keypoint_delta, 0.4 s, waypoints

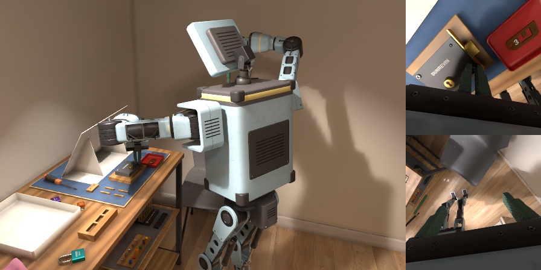R 209 469 1891, 0 100 0, 79 0 62, 110. L -307 810 1485, -1 100 2, 95 1 32, 8. Base. Camera 1728, 1 40 92, 100 -3 0

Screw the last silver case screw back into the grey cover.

R500500500 L499499500515501493483500501 B500500500
